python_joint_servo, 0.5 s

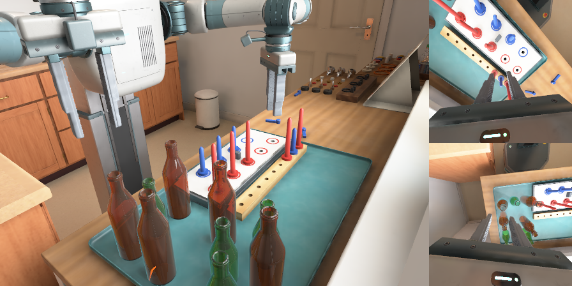R joints 104 66 -80 116 -74 108 -112, 485 -382 313, 0 0 -100, 26 97 0, 50. L joints 93 33 -88 110 -87 92 -52, 554 121 182, -1 0 -100, -77 64 0, 36. Torso joints 713. Base. Camera 909 -606 498, -55 69 -47, 80 60 -5
right.servo_j([1.818, 1.151, -1.398, 2.033, -1.293, 1.880, -1.947])
right.gripper.move(0.050)
left.servo_j([1.617, 0.573, -1.536, 1.927, -1.511, 1.611, -0.908])
left.gripper.move(0.036)
torso.move(0.713)
base.move(0.000, 0.000, 0.000)

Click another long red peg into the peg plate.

right.servo_j([1.819, 1.151, -1.397, 2.035, -1.292, 1.880, -1.946])
left.servo_j([1.616, 0.541, -1.534, 1.773, -1.527, 1.620, -1.032])
